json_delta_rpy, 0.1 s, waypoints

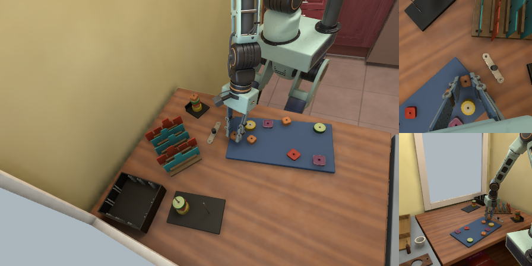R 463 99 51, 27 1 -96, 2 -100 0, 28. Base. Camera 794 404 689, -32 -51 -80, -67 72 -19

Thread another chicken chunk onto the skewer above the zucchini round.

{"arm": {"position": {"x": 16.3, "y": 1.5, "z": 53.6}, "rotation": {"roll": 0.0, "pitch": 0.0, "yaw": 0.8}, "grip": 0.18}, "base": {"forward": 0.5, "left": -0.6, "turn_left": 0.0}}
